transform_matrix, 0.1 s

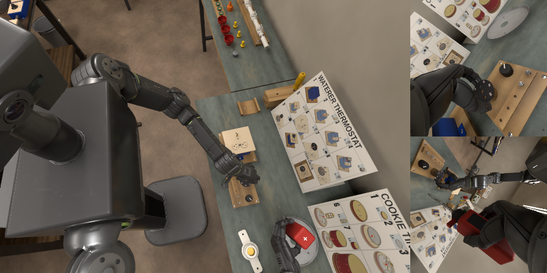R 494 -229 291, 79 56 -26, -58 82 0, 35, tips 20 11 104, 17 61 106, 2 58 106, -10 56 102, -24 83 88. L 446 -26 48, -1 1 -100, -93 36 1, 49, tips 13 -8 105, 20 -70 105, 5 -70 105, -8 -34 50, -16 -32 48. Base. Camera 286 -184 953, 3 40 -92, 98 -20 -6
right matrix: -0.212 -0.576 0.789 0.494 -0.145 0.817 0.558 -0.229 -0.967 0.004 -0.257 0.291; gripper: 0.035; thumb: 0.020 0.011 0.104; index: 0.017 0.061 0.106; middle: 0.002 0.058 0.106; ring: -0.010 0.056 0.102; little: -0.024 0.083 0.088
left matrix: -0.358 -0.934 -0.006 0.446 -0.934 0.358 0.005 -0.026 -0.003 0.008 -1.000 0.048; gripper: 0.049; thumb: 0.013 -0.008 0.105; index: 0.020 -0.070 0.105; middle: 0.005 -0.070 0.105; ring: -0.008 -0.034 0.050; little: -0.016 -0.032 0.048
base: 0.000 0.000 0.000

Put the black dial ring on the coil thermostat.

right matrix: -0.212 -0.576 0.790 0.494 -0.147 0.817 0.557 -0.229 -0.966 0.002 -0.258 0.292; gripper: 0.021; thumb: 0.015 0.038 0.098; index: 0.017 0.049 0.104; middle: 0.003 0.048 0.103; ring: -0.011 0.052 0.101
left matrix: -0.500 -0.866 -0.006 0.448 -0.866 0.500 -0.002 -0.010 0.005 0.004 -1.000 0.071; gripper: 0.034; thumb: 0.014 -0.014 0.105; index: 0.019 -0.067 0.105; middle: 0.005 -0.067 0.105; little: -0.016 -0.031 0.048
